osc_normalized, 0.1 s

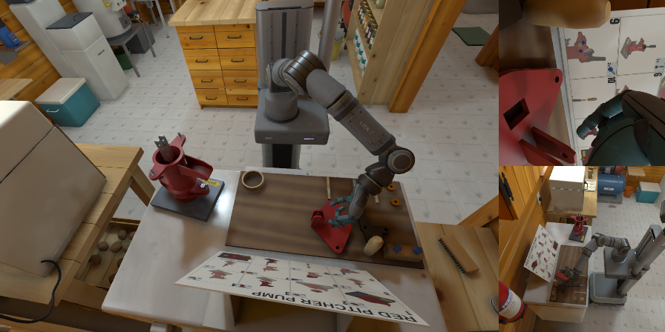R 513 163 92, -15 -68 -72, 99 -12 -10, 26, tips 13 13 104, 13 66 105, 5 37 62. Base. Camera 853 20 722, -62 -14 -78, -12 99 -9

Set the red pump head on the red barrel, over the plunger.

[0.003, -0.023, -0.042, 0.000, 0.000, 0.000, 0.37, 0.000, 0.000, 0.000, 0.000, 0.000, 0.000, 0.000, 0.000, 0.000, 0.000, 0.000, 0.000]
